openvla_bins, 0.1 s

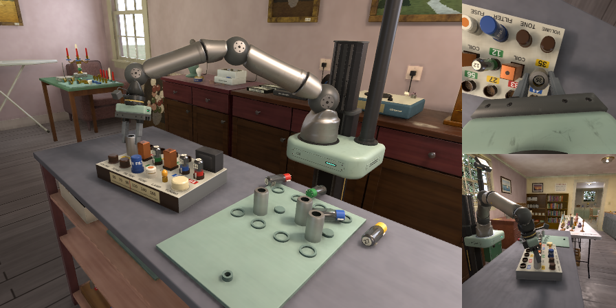R -343 -47 1036, -10 99 8, -96 -12 25, 38. Base. Camera 460, 2 -93 -37

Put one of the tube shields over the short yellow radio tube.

128 128 128 128 128 128 65 128 128 128
